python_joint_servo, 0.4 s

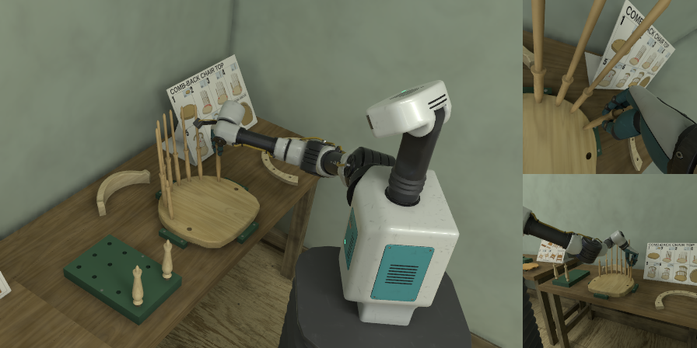R joints 15 57 68 25 -74 56, 382 -721 160, -9 3 -100, 32 -95 -6, 3, tips 15 36 124, 24 57 126, 6 51 125, -10 43 56, -22 42 51. Torso joints 348. Base. Camera 348 838 1244, -6 -80 -60, -99 -1 12
arm.servo_j([0.254, 0.996, 1.191, 0.429, -1.284, 0.976])
arm.gripper.move(0.003)
arm.move_thumb(0.015, 0.036, 0.124)
arm.move_index(0.024, 0.057, 0.126)
arm.move_middle(0.006, 0.051, 0.125)
arm.move_ring(-0.010, 0.043, 0.056)
arm.move_little(-0.022, 0.042, 0.051)
torso.move(0.348)
base.move(0.000, 0.000, 0.000)

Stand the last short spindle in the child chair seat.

arm.servo_j([0.212, 0.978, 1.201, 0.416, -1.256, 1.007])
arm.gripper.move(0.005)
arm.move_thumb(0.015, 0.034, 0.124)
arm.move_index(0.024, 0.059, 0.126)
arm.move_middle(0.006, 0.053, 0.125)
arm.move_ring(-0.011, 0.042, 0.056)
